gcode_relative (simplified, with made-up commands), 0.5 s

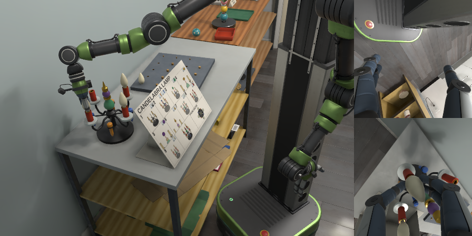R 723 -436 1013, -6 -26 -96, -16 -95 27, 26, tips 0 -22 145, 12 21 146, -12 21 146. L 20 222 665, -39 0 -92, -92 0 39, 126, tips 0 75 145, 12 -74 147, -12 -74 147. Base. Camera 943 753 1810, -38 -69 -62, -84 53 -7

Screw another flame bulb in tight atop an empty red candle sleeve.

T1 G91 G1 X1.7 Y-2.0 Z-0.4 A-0.2 B-0.1 C-51.4 S11.4
